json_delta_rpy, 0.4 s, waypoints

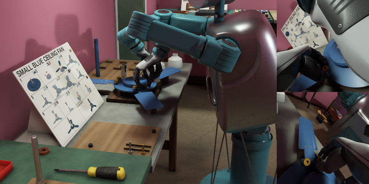R 465 -65 80, -1 0 -100, -96 -29 0, 20, tips 15 29 124, 24 64 125, 7 65 126. L 467 55 78, 0 0 -100, -82 -57 0, 20, tips 15 -29 124, 24 -64 125, 7 -64 125. Base. Camera 146 1512 616, 22 -91 -36, -97 -23 -2

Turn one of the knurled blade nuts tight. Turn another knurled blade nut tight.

{"right": {"position": {"x": 0.7, "y": -0.1, "z": -0.6}, "rotation": {"roll": -0.1, "pitch": -0.2, "yaw": -1.4}, "grip": 0.12, "thumb": {"thumb_x": 0.0, "thumb_y": 5.0, "thumb_z": 0.0}, "index": {"index_x": 0.0, "index_y": -5.0, "index_z": 0.0}, "middle": {"middle_x": 0.0, "middle_y": -6.0, "middle_z": 0.0}}, "left": {"position": {"x": -0.2, "y": -0.3, "z": 0.1}, "rotation": {"roll": 0.2, "pitch": 0.2, "yaw": 0.0}, "grip": 0.13, "thumb": {"thumb_x": 0.0, "thumb_y": -5.0, "thumb_z": 0.0}, "index": {"index_x": 0.0, "index_y": 4.0, "index_z": 0.0}, "middle": {"middle_x": 0.0, "middle_y": 4.0, "middle_z": 0.0}}}
